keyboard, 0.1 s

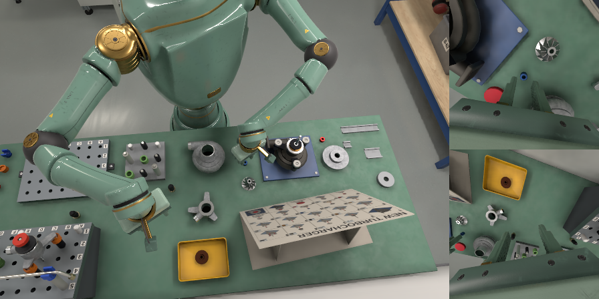R -177 758 148, 0 100 0, -82 0 -58, 58. L 88 959 405, 0 100 0, -81 0 -59, 30. Base. Camera 1014, 1 91 42, 100 -1 0

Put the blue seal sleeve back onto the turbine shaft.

L> f8
